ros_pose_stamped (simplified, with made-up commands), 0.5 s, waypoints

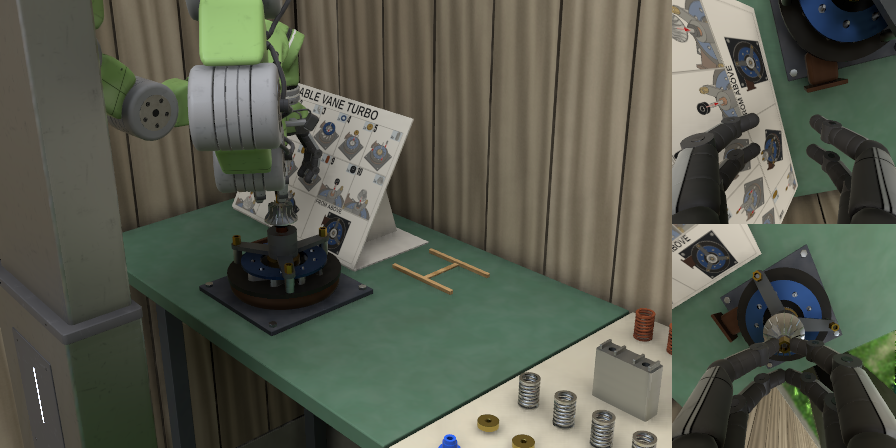R 291 72 190, 1 0 -100, -44 -90 0, 7, tips 19 -11 146, 18 12 146, -18 6 144, -18 -4 144. L 436 223 145, 0 0 -100, -97 25 0, 53, tips 18 34 147, 18 -34 147, -18 -34 146, -18 34 147. Base. Camera -534 -1170 773, 56 72 -40, 78 -62 -3
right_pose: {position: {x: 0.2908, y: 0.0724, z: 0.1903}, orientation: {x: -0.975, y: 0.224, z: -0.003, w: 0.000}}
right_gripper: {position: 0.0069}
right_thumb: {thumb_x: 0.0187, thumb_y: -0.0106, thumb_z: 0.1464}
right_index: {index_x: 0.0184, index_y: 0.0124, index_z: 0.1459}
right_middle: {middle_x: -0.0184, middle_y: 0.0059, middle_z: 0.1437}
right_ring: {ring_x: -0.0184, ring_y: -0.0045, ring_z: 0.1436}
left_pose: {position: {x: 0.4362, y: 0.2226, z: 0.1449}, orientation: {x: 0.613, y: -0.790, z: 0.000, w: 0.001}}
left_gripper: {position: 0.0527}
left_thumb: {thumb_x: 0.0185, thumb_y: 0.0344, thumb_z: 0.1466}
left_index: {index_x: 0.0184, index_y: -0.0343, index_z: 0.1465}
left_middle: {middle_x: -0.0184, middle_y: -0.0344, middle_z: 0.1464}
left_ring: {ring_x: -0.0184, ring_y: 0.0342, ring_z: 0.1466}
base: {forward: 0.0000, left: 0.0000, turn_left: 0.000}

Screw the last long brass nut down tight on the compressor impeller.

right_pose: {position: {x: 0.3061, y: 0.0821, z: 0.1907}, orientation: {x: -0.708, y: 0.707, z: -0.002, w: 0.003}}
right_gripper: {position: 0.0000}
right_thumb: {thumb_x: 0.0188, thumb_y: 0.0049, thumb_z: 0.1389}
right_index: {index_x: 0.0184, index_y: -0.0090, index_z: 0.1354}
right_middle: {middle_x: -0.0184, middle_y: -0.0095, middle_z: 0.1362}
right_ring: {ring_x: -0.0184, ring_y: 0.0100, ring_z: 0.1361}
left_pose: {position: {x: 0.4357, y: 0.2219, z: 0.1453}, orientation: {x: 0.615, y: -0.789, z: 0.001, w: 0.002}}
left_gripper: {position: 0.0529}
left_thumb: {thumb_x: 0.0184, thumb_y: 0.0345, thumb_z: 0.1465}
left_index: {index_x: 0.0184, index_y: -0.0340, index_z: 0.1464}
left_middle: {middle_x: -0.0184, middle_y: -0.0340, middle_z: 0.1467}
left_ring: {ring_x: -0.0184, ring_y: 0.0337, ring_z: 0.1467}
base: {forward: 0.0002, left: -0.0002, turn_left: 0.000}
